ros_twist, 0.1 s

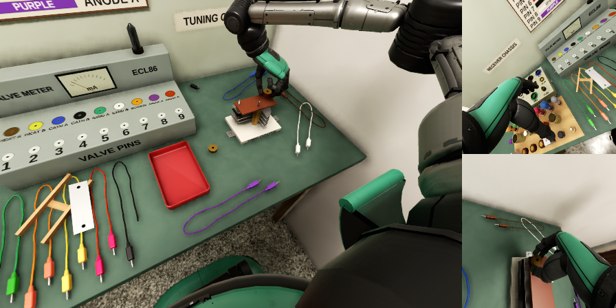R 507 -382 905, 1 0 -100, -51 -86 -1, 21, tips 15 28 124, 24 63 126, 6 64 126, -10 40 66, -22 39 59. L 320 378 1071, 0 0 -100, -100 0 0, 96, tips 15 12 123, 21 -106 124, 4 -106 125, -13 -107 122, -28 -104 102. Base. Head -28 47. Camera 135 -37 1259, 49 -32 -82, -46 -89 7

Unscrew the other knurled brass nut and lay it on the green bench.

right_twist: {linear: {x: 0.000, y: 0.000, z: 0.000}, angular: {x: 0.00, y: 0.00, z: 0.00}}
right_gripper: {position: 0.004}
right_thumb: {thumb_x: 0.000, thumb_y: 0.020, thumb_z: -0.005}
right_index: {index_x: 0.001, index_y: -0.010, index_z: -0.003}
right_middle: {middle_x: 0.000, middle_y: 0.000, middle_z: 0.000}
right_ring: {ring_x: 0.000, ring_y: 0.000, ring_z: 0.000}
right_little: {little_x: 0.005, little_y: 0.001, little_z: -0.011}
left_twist: {linear: {x: 0.000, y: 0.000, z: 0.000}, angular: {x: 0.00, y: 0.00, z: 0.00}}
left_gripper: {position: 0.096}
left_thumb: {thumb_x: 0.000, thumb_y: 0.000, thumb_z: 0.000}
left_index: {index_x: 0.000, index_y: 0.000, index_z: 0.000}
left_middle: {middle_x: 0.000, middle_y: 0.000, middle_z: 0.000}
left_ring: {ring_x: 0.000, ring_y: 0.000, ring_z: 0.000}
left_little: {little_x: 0.000, little_y: 0.000, little_z: 0.000}
cmd_vel: {linear: {x: 0.000, y: 0.000}, angular: {z: 0.00}}
head: {pan: 0.00, tilt: 0.00}
